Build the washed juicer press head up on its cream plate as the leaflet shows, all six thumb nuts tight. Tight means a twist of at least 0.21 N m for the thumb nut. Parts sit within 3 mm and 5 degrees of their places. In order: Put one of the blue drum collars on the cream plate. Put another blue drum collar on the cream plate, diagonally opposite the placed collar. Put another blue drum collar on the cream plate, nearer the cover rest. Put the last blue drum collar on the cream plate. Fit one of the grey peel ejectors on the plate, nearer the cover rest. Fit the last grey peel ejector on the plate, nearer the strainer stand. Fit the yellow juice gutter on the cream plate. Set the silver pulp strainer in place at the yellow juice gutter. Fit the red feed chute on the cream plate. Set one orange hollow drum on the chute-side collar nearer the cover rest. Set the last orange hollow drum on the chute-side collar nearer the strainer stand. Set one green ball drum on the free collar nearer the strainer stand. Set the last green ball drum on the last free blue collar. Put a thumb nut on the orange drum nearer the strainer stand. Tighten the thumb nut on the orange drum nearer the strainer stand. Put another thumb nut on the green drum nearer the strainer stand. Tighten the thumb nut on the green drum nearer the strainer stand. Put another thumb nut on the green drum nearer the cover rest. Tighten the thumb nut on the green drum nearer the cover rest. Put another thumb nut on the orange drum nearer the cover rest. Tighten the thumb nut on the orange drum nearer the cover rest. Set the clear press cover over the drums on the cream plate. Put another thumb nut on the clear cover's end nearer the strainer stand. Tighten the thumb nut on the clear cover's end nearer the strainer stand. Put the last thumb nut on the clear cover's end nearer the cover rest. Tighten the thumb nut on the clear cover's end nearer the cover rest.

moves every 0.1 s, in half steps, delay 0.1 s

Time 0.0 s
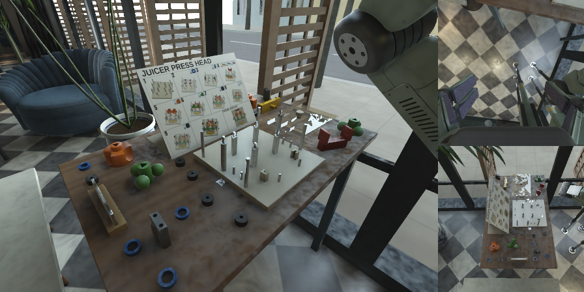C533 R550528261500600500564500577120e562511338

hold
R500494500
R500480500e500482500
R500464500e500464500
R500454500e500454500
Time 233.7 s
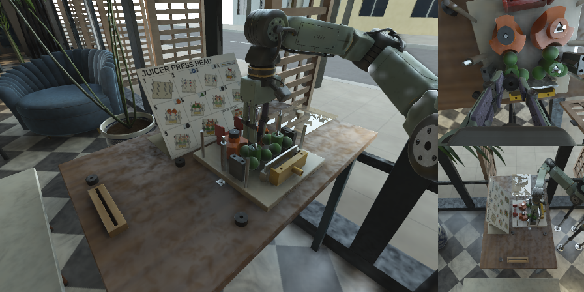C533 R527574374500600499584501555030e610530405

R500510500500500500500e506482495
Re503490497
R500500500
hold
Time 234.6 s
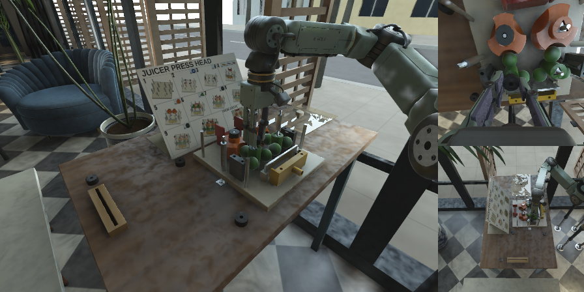C533 R527577375500600499584500555030e612527404

R501514502
R500512500
hold
hold
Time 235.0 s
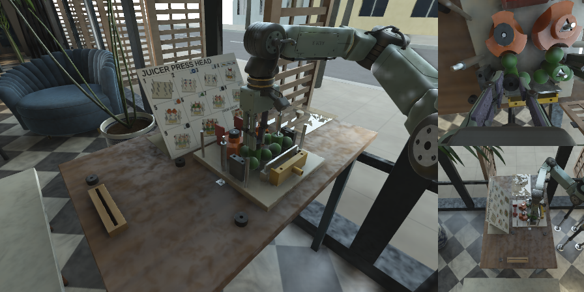C533 R527579375500600500584500555029e612528404

R500504500500516500500
R500502500500536500500
R500502500500566500500
R500502500500592500500
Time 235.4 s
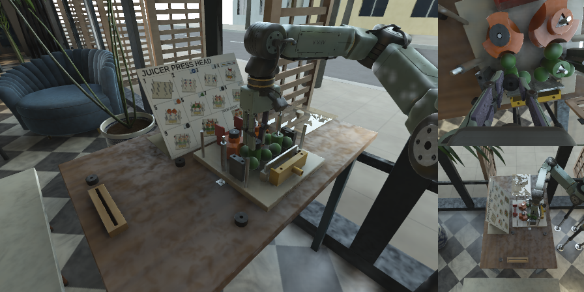C533 R527579375500600500590500544029e612527404

R500502500500604500500
R500502500500604500500e504484494
R500502500500606500500e503492497
R500502500501604502500e499508503
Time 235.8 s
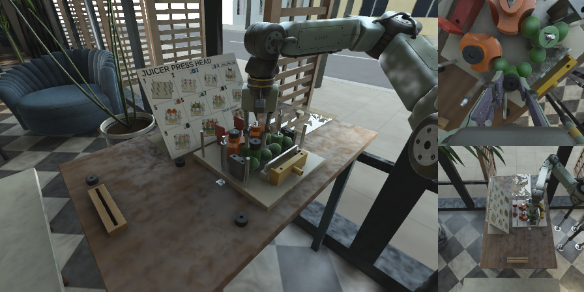C533 R527579375500600500596500472029e613520402

R500502500501604502500
R498502501500604500500e500498500
R498502501500604500500e498502501
R498502501501604502500e499508503
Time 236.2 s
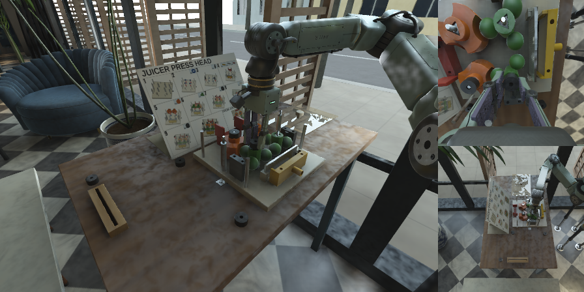C533 R527579375500600500548500412029e613520402

R498502501501606502500e500502500
R498502501501604502500e498504501
R498502501503604501500e498502501
R498502501502604499500e499494498
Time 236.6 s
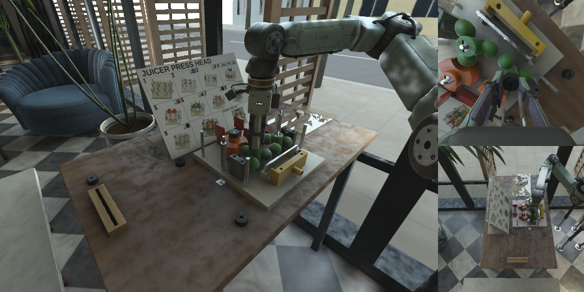C533 R527579374500600500472500404029e613521402

R499502503503604501500e500498500
R499502503503606501500e500498500
R499502503502604499500e496504502
R499502503502604499500
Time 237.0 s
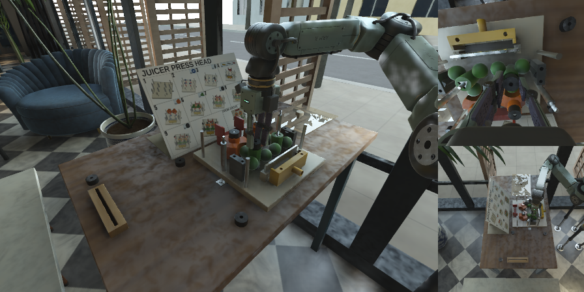C533 R527579374500600500412500452029e613520402

R499502503502604499500e498500501
R499502503502606499500e498498501
R499502503500606500500
R501502502502600499500e500488496
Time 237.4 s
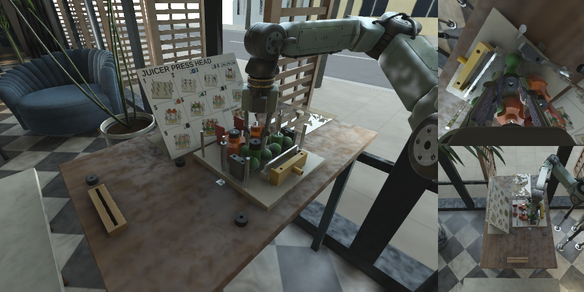C533 R527579374500600500404500528029e613520402

R501502502502578499500e499506503
R501500502500552500500
R501500502500524500500
hold
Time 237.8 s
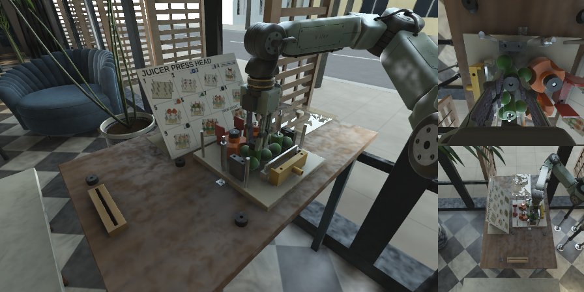C533 R527579374500600500435500576029e613518401

hold
R501500502500500500510
hold
hold
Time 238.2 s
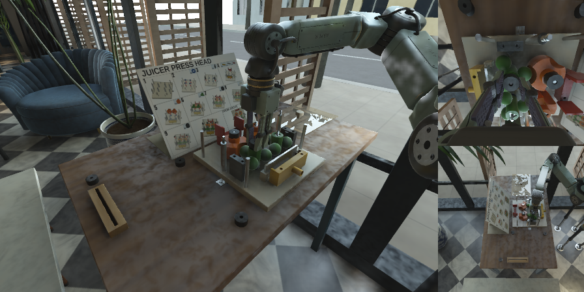C533 R527579374500600500437500578030e613518401

hold
R500500500500498500500
R500500500500484500500
R500500500500464500500
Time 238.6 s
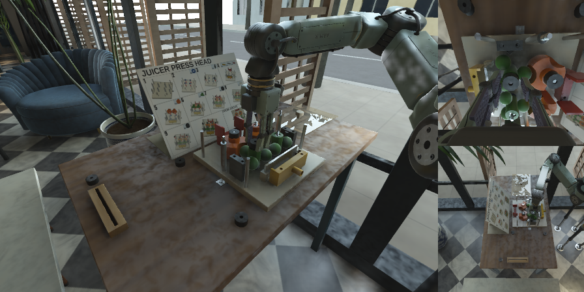C533 R527579375500600500437500578039e614518401

R500500500500434500500
R500502500500410500500e491540515
R500502500500398500500
R500500500500398500500
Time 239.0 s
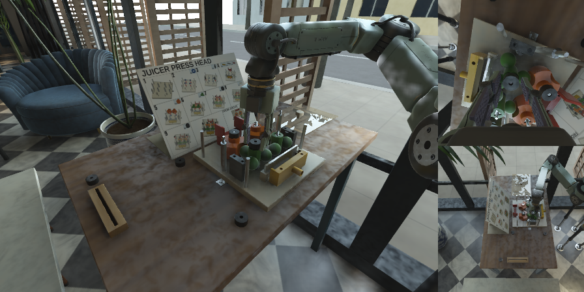C533 R527579375500600500409500541039e613523403

R500500500502398499500e488542512
R500500500502398499500
R500500500499400498500e493514503
R500500500499396498500e500498500
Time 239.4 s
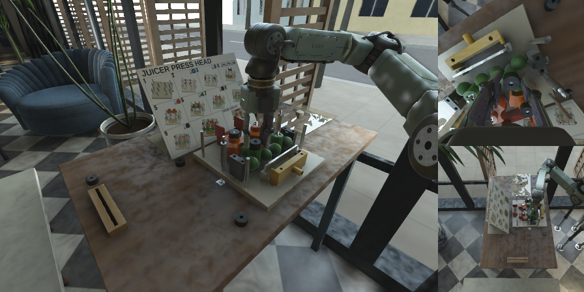C533 R527579375500600501406500467039e611532406

R500500500500398500500e500500500
R500500500500398500500e504492498
R500500500500398500500
R500500500500396500500e500502500
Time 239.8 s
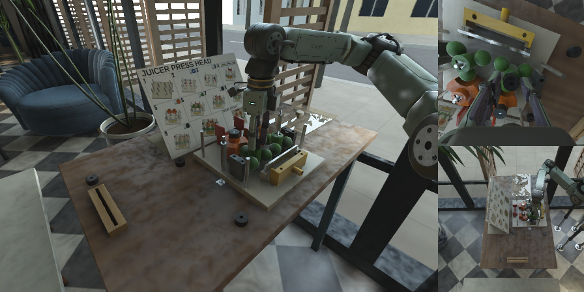C533 R527579375500600501456501410039e611532405

R500500500500398500500e501494497
R500500500500396500500
R500500500499398498500e500498500
R500500500499398498500
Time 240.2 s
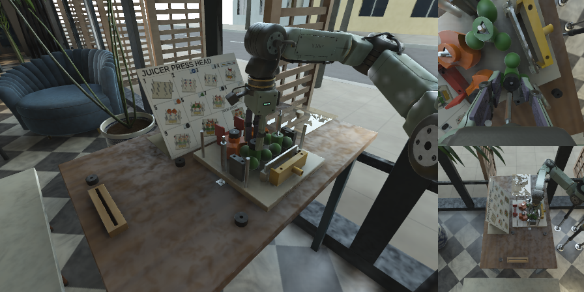C533 R527579375500600501532501405039e611533406

R500500500500398500500e499510503
R499502498498398501500e504494498
R500500500500396500500
R500498500500396500500e501490497
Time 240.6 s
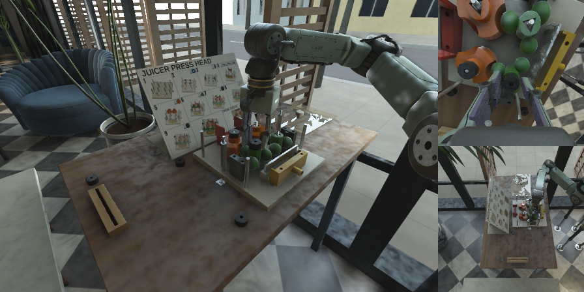C533 R527580375500600500589500454039e611533406

R500500500500396500500e499496498
R501500502500398500500e498506501
R500500500500398500500e499496498
R500500500500396500500
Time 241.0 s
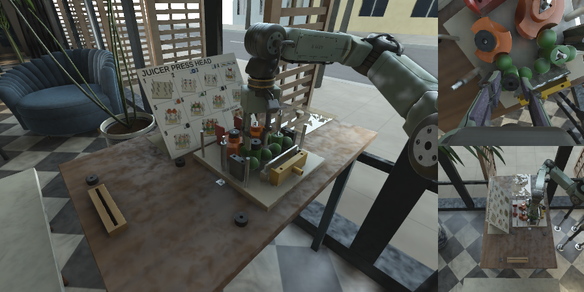C533 R527579375500600500596500529039e611533406

R500500500500398500500e498504501
R500500500500402500500e499494498
R500500500502424499500
R500502500500450500500
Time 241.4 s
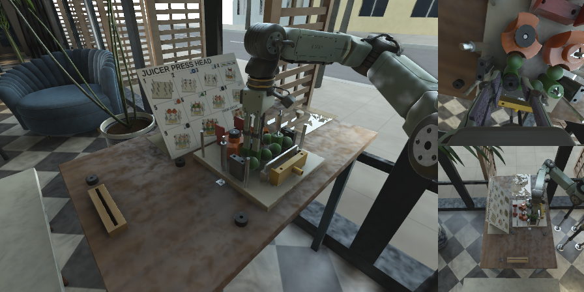C533 R527579375500600500548500588039e611533406

R500502500500474500500
hold
hold
R500500500500502500481
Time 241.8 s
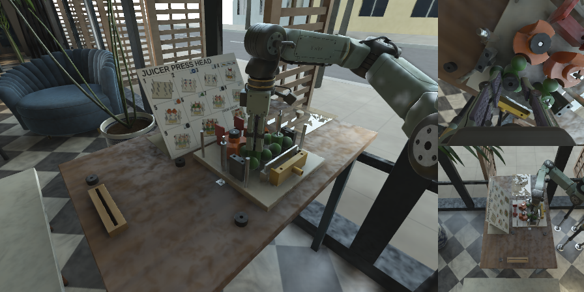C533 R527580375500600500526500596039e610534406

hold
hold
hold
hold
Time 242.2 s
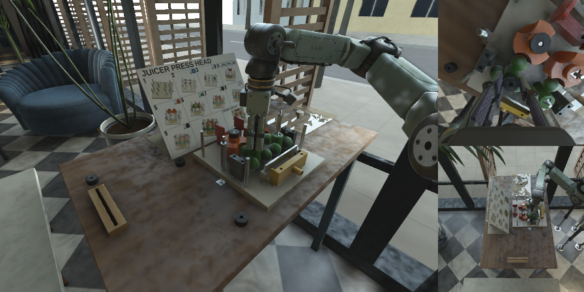C533 R527580375500600500527500596030e610534406

hold
R500500500500502500500
R500500500500516500500
R500500500500536500500
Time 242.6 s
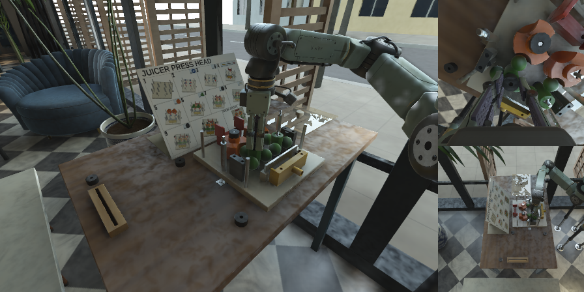C533 R527580375500600500528500596029e610534406

R500500500500564500500
R500500500500590500500
R500500500500602500500e509456487
R500500500500606500500
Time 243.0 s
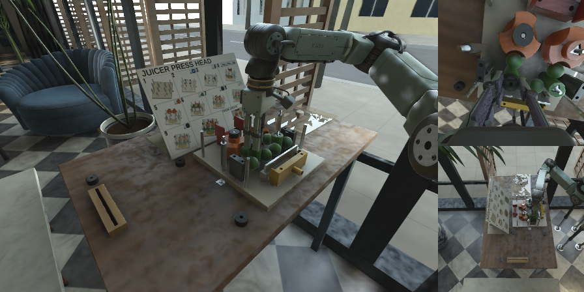C533 R527580375500600500567500574029e611530405

R500500500500606500500
R500500500500604500500
R500500500500604500500e503490497
R500500500500606500500e501502502
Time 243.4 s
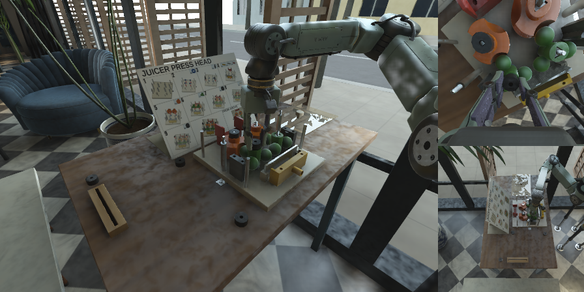C533 R527580375500600500600500504029e613520402

R498500501500604500500e499504503
R498500501500606500500e501492497
R498500501501604502500e500502500
R498500501503604501500e500498500
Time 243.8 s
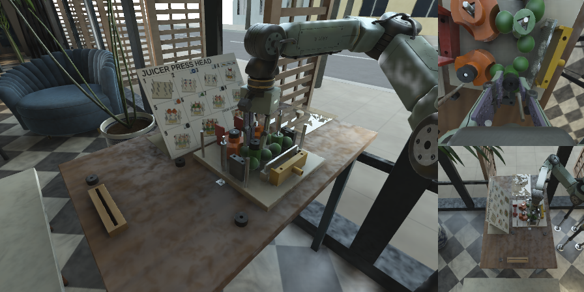C533 R527580375500600500573500431029e613520402

R498498501500606500500e497508503
R498498501500604500500e500498500
R499498503503606501500e499496498
R499498503503606501500e499496498
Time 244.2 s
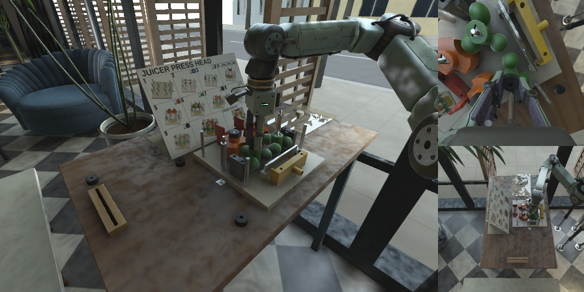C533 R527580374500600500503500400029e613521402

R499498503502606499500e498500501
R499498503502604499500e496498500
R499498503502604499500e498502501
R499498503502604499500e500498500
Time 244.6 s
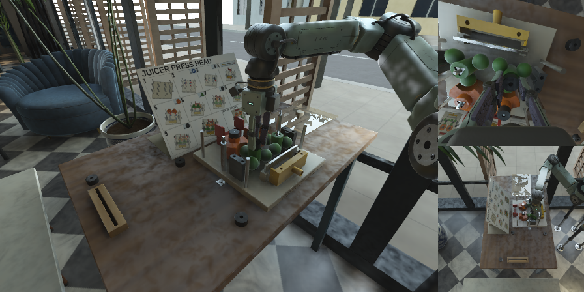C533 R527580374500600500431500428029e613521402

R501498502502606499500e500488496
R501498502502604499500e497496499
R501498502502606499500e497496499
R501498502502604499500e498502501
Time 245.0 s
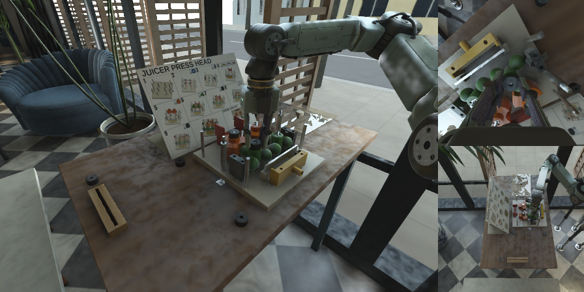C533 R527580374500600500400500498029e613521402

R501498502502604499500
R501498502500600500500e503470488
R501498502500578500500
R501498502500552500500
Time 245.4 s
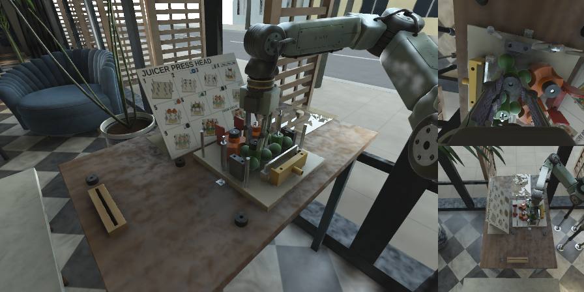C533 R527580374500600500427500568029e613518401

R501498502500526500500
hold
hold
R501498502500500500510
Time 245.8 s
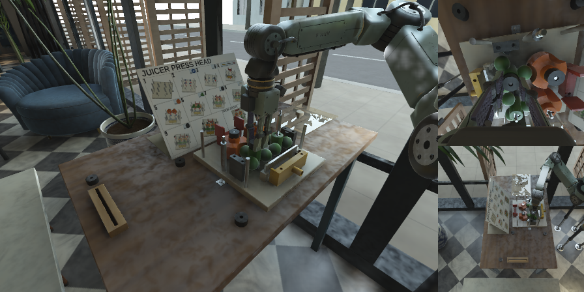C533 R527580375500600500446500584029e614515399

hold
hold
hold
R499500498500496500500
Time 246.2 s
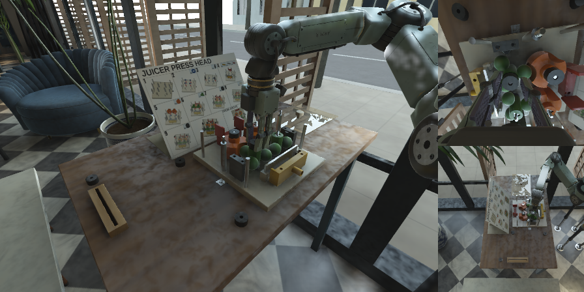C533 R527580375500600500446500584039e614515399

R499500498500482500500
R500500500500464500500
R500500500500432500500
R500500500500406500500e493544519
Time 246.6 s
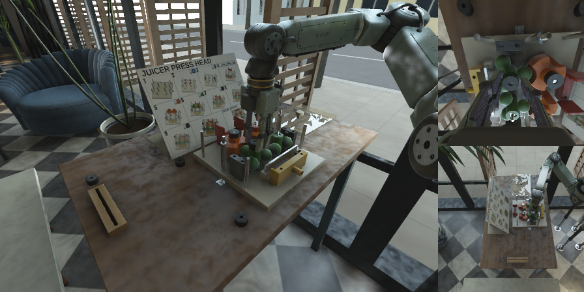C533 R527580375500600500435500576039e614516400

R500500500500394500500
R500502500502390499500
R500500500502392499500
R500500500500394500500e490544511
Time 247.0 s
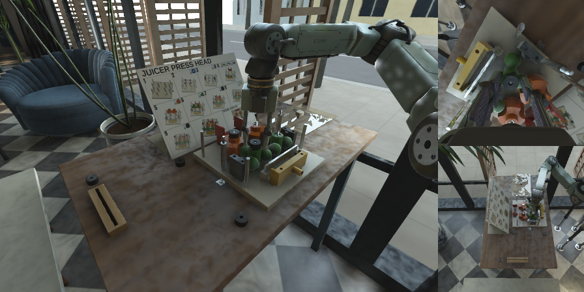C533 R527580375500600500400500510039e612525404

R500500500499390498500
R500502500499390498500e495514504
R500500500500392500500e500500500
R502500499500392500500e498506501
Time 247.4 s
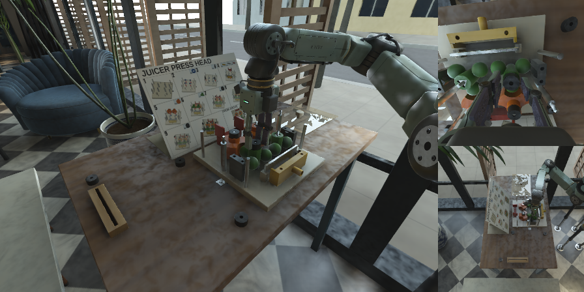C533 R527580375500600500425500434039e611532406

R500500500500392500500e500500500
R500500500500390500500
R500500500500392500500e504494498
R500500500500392500500
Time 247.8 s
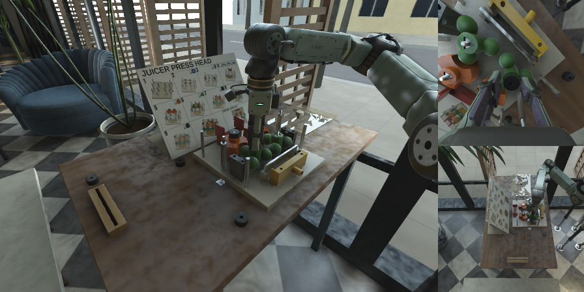C533 R527580375500600500497500400039e611533406

R500498500500394500500e502496499
R500500500499392498500e502494499
R500500500500390500500
R500500500500390500500e500500500
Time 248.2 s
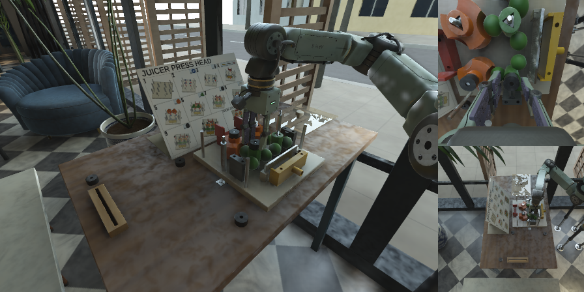C533 R527580375500600500570500429039e611532406

R500500500500392500500e499494498
R500500500500390500500e499494498
R500500500500390500500e502498499
R500500500500392500500e498504501
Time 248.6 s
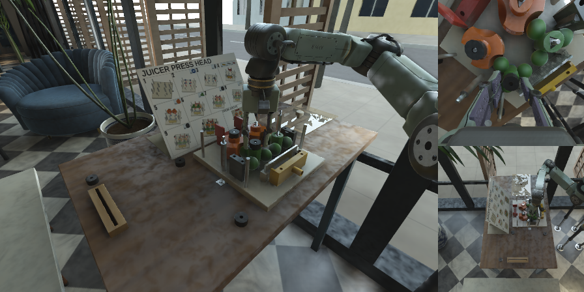C533 R527580375500600500600500504039e611533406

R500500500499390498500e500496500
R500500500500396500500
R500500500500422500500
R500502500500448500500e500500500
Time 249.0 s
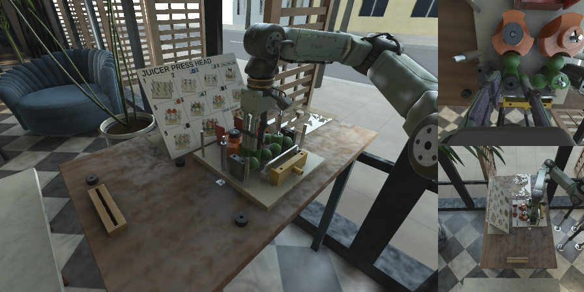C533 R527580375500600500567500574039e611533406

R500502500502474499500
hold
R500500500500500500500
R500500500500502500481
